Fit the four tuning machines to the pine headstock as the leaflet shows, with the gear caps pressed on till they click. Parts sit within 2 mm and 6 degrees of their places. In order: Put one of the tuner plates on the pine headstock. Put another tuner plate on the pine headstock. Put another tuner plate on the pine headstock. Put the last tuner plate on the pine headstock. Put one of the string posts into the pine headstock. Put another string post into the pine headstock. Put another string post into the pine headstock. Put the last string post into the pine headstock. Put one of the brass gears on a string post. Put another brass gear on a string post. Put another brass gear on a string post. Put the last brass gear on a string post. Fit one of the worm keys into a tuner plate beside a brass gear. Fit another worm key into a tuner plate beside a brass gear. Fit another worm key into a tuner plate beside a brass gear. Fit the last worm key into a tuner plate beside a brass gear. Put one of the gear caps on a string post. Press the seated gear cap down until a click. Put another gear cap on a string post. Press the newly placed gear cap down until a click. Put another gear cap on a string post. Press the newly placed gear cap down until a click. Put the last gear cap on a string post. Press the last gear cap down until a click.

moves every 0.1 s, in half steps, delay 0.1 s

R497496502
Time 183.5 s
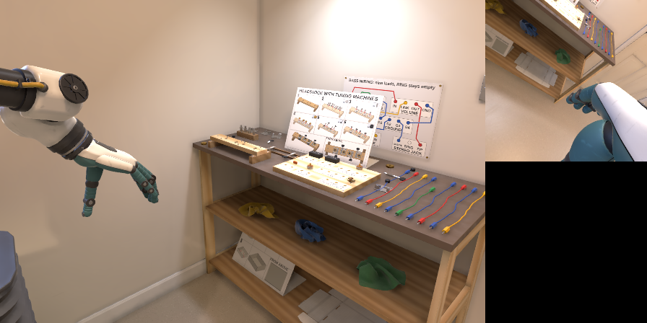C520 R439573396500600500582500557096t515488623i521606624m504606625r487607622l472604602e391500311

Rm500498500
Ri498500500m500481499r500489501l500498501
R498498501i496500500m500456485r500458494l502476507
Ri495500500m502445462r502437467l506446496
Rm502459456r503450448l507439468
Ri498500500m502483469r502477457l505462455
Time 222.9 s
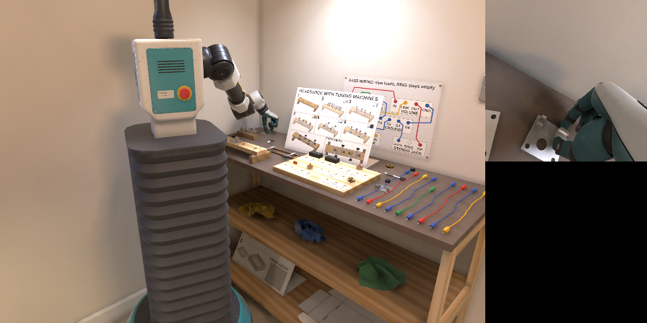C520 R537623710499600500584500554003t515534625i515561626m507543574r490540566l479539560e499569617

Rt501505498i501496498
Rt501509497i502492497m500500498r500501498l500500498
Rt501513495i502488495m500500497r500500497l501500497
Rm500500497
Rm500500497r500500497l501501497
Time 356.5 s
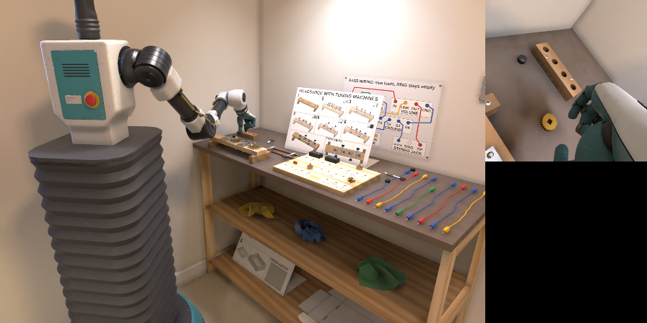C520 R502614661500600500544501590022t517521607i517573608m506544574r490541565l478539559e457574569

R504534518
hold
hold
hold
hold
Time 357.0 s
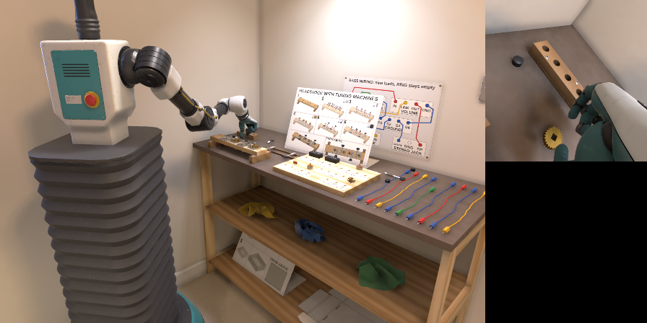C520 R503619665500600500546500589022t517521607i517573608m506544574r490541565l478539559e457572571

R499514498500508500500
R499532496498514501500
R498538497
R498530497
R496522498
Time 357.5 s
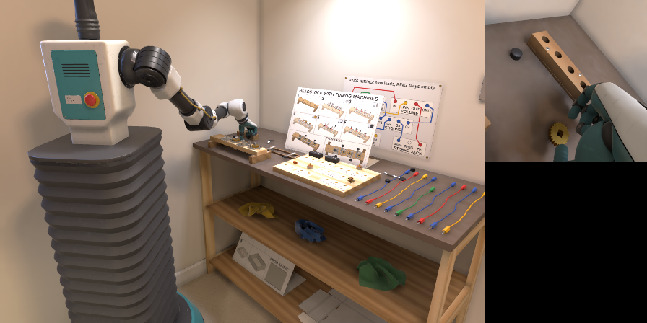C520 R503626664500600500551501586022t517521607i517573608m506544574r490541565l478539559e455571572

R498516497
hold
R498502497
hold
Rt500505500i500495501
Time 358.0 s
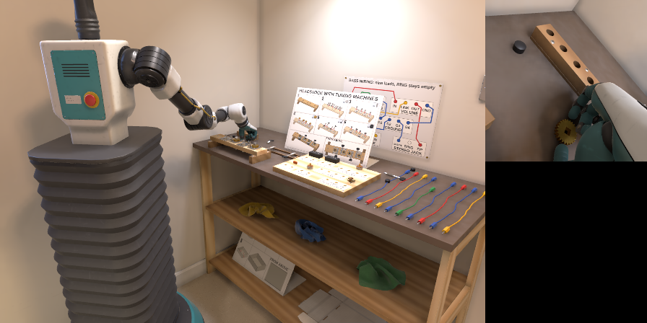C520 R503629664500600500551500586022t517521607i517573607m506544574r490541565l478539559e455571572

hold
hold
Ri501495500
Rt500497500i500498500
Rt500499499i500498499
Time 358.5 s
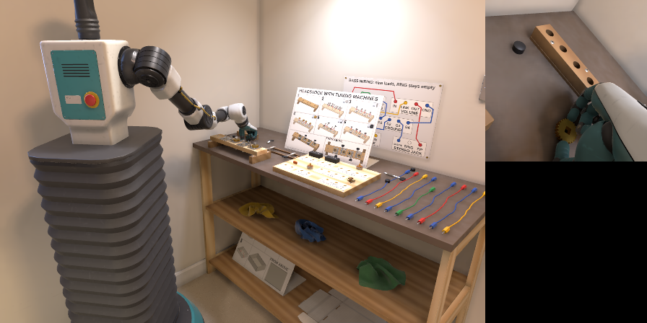C520 R503629665500600500551500586016t517525607i517567608m506544574r490541565l478539559e455571572

Rt500502499i500497499m500500497r500500497l501500498
Rt500504499
Rt501505499i501496499m500500497r500500497l501501497
Rm500500497r500500497
Ri501495499m500500497l500500498
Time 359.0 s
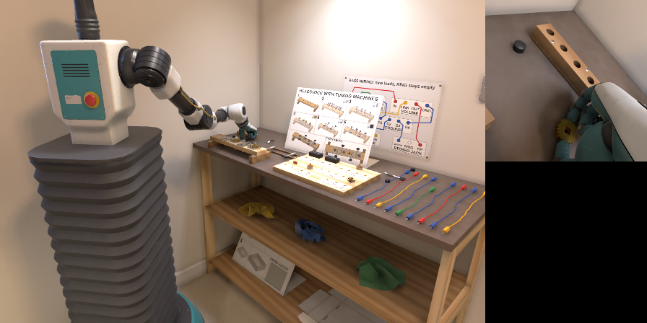C520 R503629664500600500551500586014t517526606i518567607m506544570r490541562l479540556e455571572

Rm500500497r500500497l500500498
hold
R498494497m500500497r500501497l500501498
R496472495499502498500
R497442490m500500497r499501498l500501498
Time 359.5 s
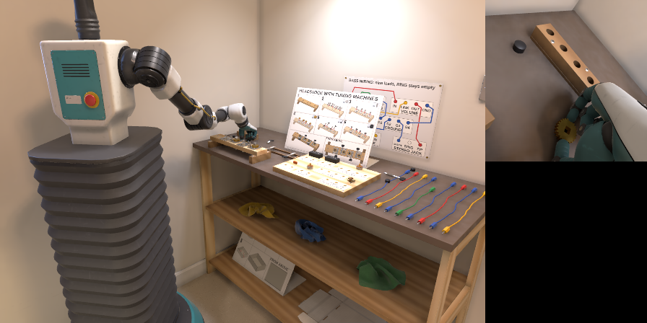C520 R503627664500600499551501586014t518526606i518567608m506544566r490541558l479541553e455571572

R495418471502506499500
R495412448500510500500
R494426421500516500500m500501498r500501499l500501499
R494440405500520500500
R492458392498522501500
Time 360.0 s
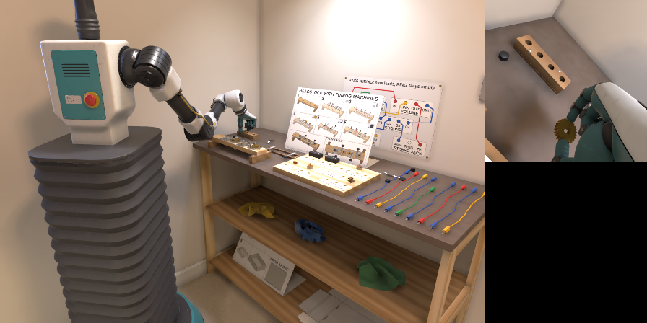C520 R502610650501600500560499580014t518526606i518567608m506545563r490542556l478542551e457582559

R492462389498524501500
R490470391498524501500
R493476394498524501500
R493496417498518501500
R495516445498512501500
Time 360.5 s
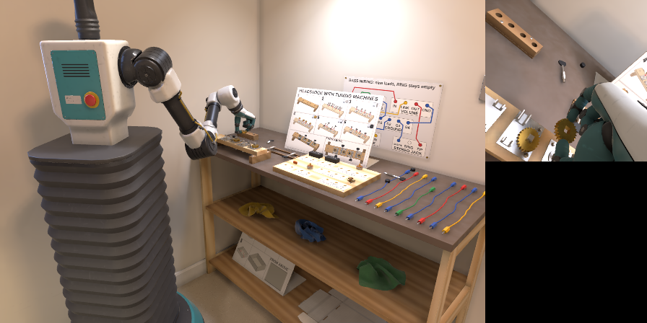C520 R501604624501600501574499567014t518526606i518567608m506545562r490542556l478542551e461591539

R497520474
hold
hold
hold
hold
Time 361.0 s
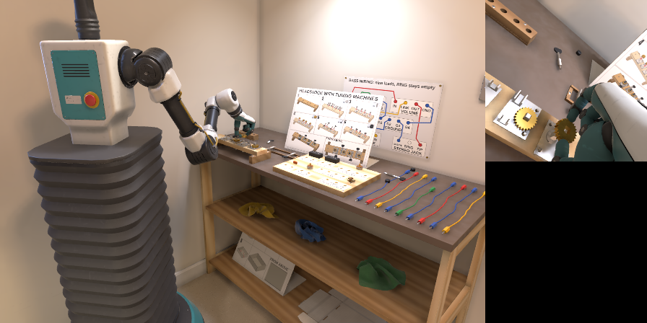C520 R501607621500600500576500565014t518526606i518567608m506545562r490542556l478542551e461592535

R498506497497496500500
R498516497497492500500
R498518497
R497514500
R497510500
R497506500
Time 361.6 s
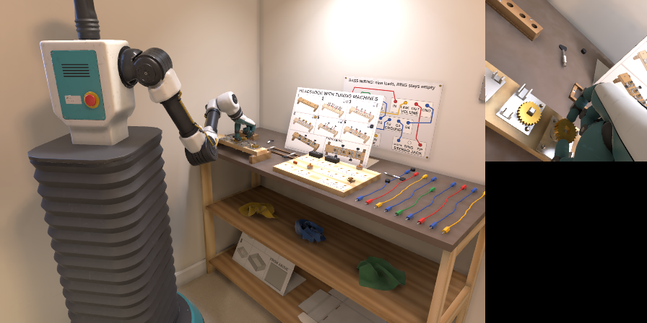C520 R501611621500600498574501568014t518526606i518567608m506545562r490542556l478542551e461593534

R497502500
hold
hold
hold
R499502498
R499508498
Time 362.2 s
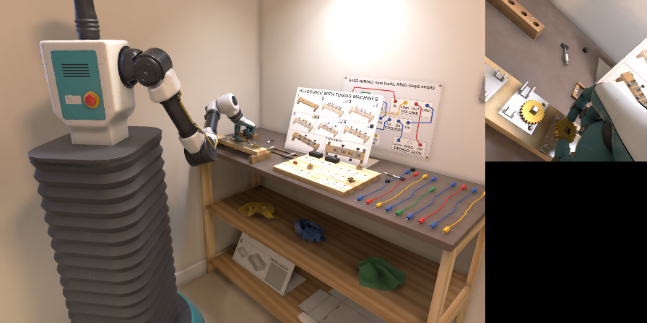C520 R500612621500600499574501568014t518526606i518567608m506545562r490542556l478542551e461593533

R499512498
R497508500t499502499i500496498
R497504500t500501500i500499500
Rt500499500i500501500
Rt500496500i500503500
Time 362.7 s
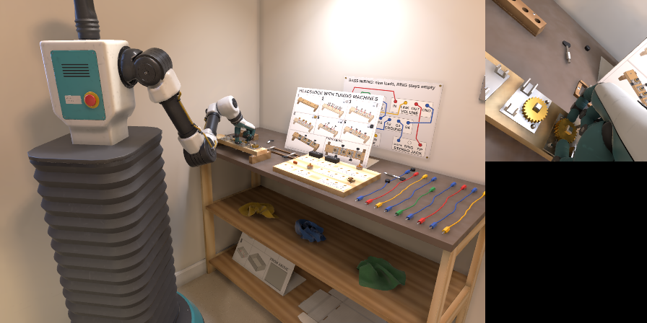C520 R501614621500600499574501568015t518526607i517567608m506545562r490542556l478542551e460593533

Rt500494501i500504500
Rt500496500
Rt499498500i499503500m500499503r500499502l500499502
Rt499500499m500499506r500497503l500499503
Rm500500507r500498506l501498505
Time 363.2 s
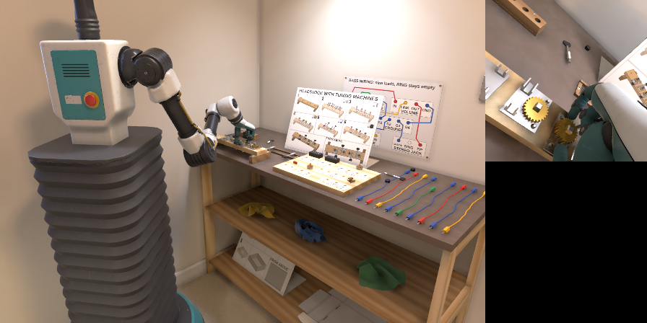C520 R501615621500600499574501568022t517521607i517572608m506544564r490542557l478542552e460593533

Rm500500506l500499503
Rm500500506r500500503l501498504
Rr500500502
Rr500500502l501499503
Rr500500502
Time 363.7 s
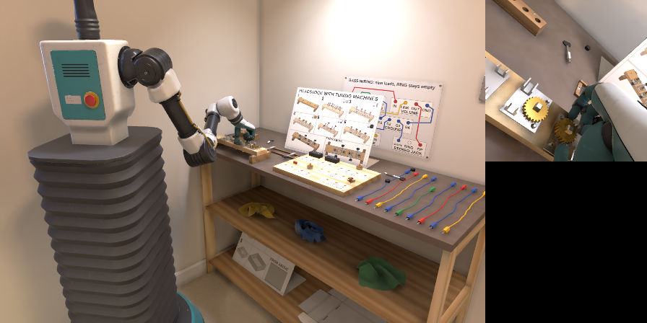C520 R501615621500600499574501568022t517521606i517573608m506544574r490540564l479539558e460593533

R497480500r500500502
R495454504
R481440525504494502500
R459450555507488505500
R442472579506482508500
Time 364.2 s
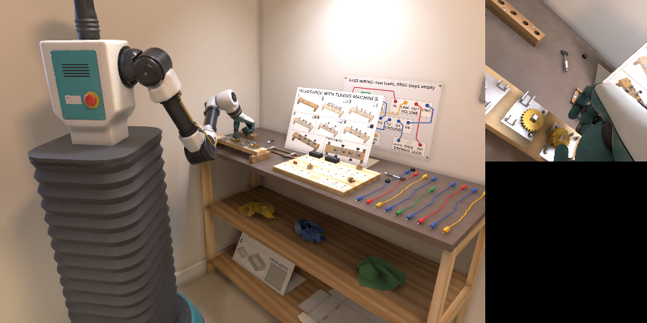C520 R497606626498600501571500570022t517521606i517573608m506544574r490540566l479539560e459592539

R435490592506480508500
R433502593509480508500
R432506594510480510500
R433506593509478511500
R433504593509478511500
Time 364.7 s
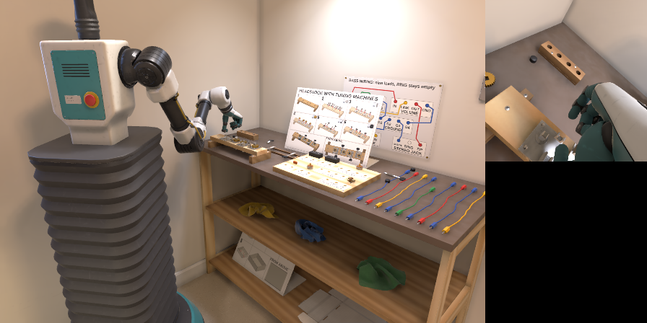C520 R480606650489599506557501582022t517521606i517573608m506544574r490540566l479539560e446587557

R435506592507480509500
R435506592507480509500
R435516589507480509500
R439530584507482509500
R454546564506486508500
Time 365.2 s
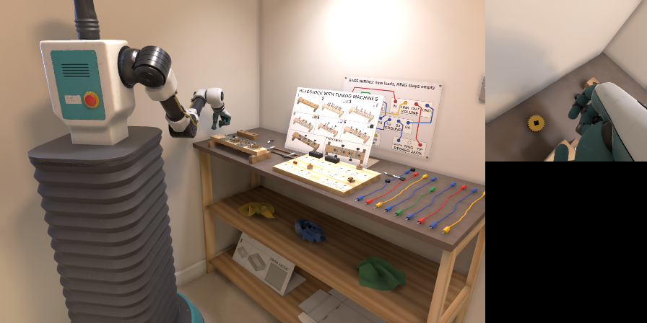C520 R464611674480598508541501591022t517521606i517573608m506544574r490540566l479539560e439576572

R471554538505492506500
R490548513
hold
R500504497
hold
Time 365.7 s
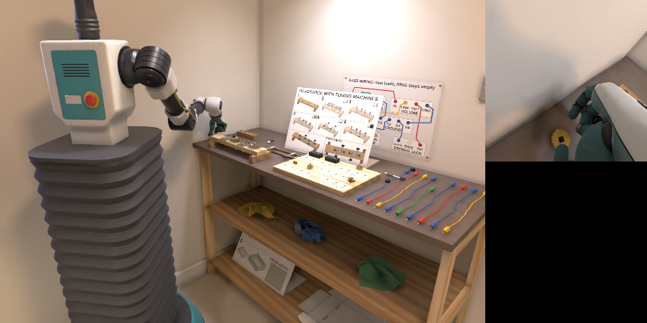C520 R460619679476597509538500593022t517521606i517573608m506544574r490540566l479539560e439572576

hold
hold
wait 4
R500512497500514500500
R503528498500528500500
R500536497500524500500
